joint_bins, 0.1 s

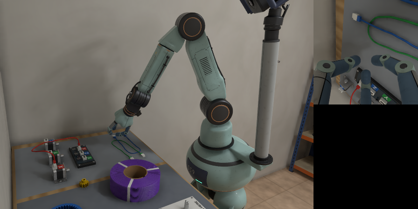R joints 25 10 135 -97 20 -9, 335 -274 85, 23 -54 -81, 26 83 -49, 22, tips 0 -19 146, 17 10 147, -16 10 147. Torso joints 202. Base. Camera 717 724 552, -50 -82 -29, -86 51 6

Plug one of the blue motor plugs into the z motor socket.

129 136 126 131 140 113 40 128 128 128 128 128 128 128 128 128 128 128 128 128
